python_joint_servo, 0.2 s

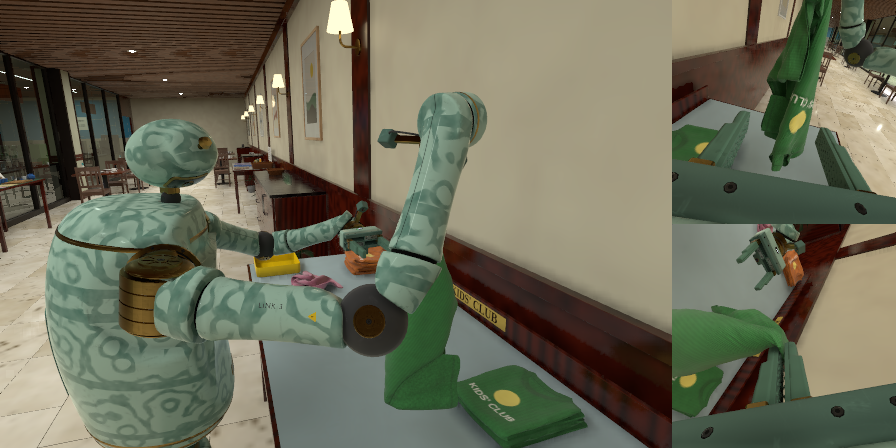R joints 88 31 -20 84 136 -120 -66, 541 -170 563, 30 81 -50, 17 47 87, 4. L joints 61 40 -45 92 146 -62 -45, 536 75 353, 9 -99 -11, -100 -9 -1, 70. Torso joints 333. Base. Camera 167 -831 659, 27 93 -23, 96 -28 -3
right.servo_j([1.544, 0.533, -0.344, 1.466, 2.372, -2.103, -1.158])
right.gripper.move(0.004)
left.servo_j([1.056, 0.700, -0.785, 1.614, 2.547, -1.090, -0.785])
left.gripper.move(0.070)
torso.move(0.333)
base.move(0.000, 0.000, 0.000)

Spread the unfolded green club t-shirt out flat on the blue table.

right.servo_j([1.544, 0.533, -0.344, 1.467, 2.373, -2.103, -1.157])
right.gripper.move(0.006)
left.servo_j([1.035, 0.716, -0.785, 1.676, 2.485, -1.003, -0.772])
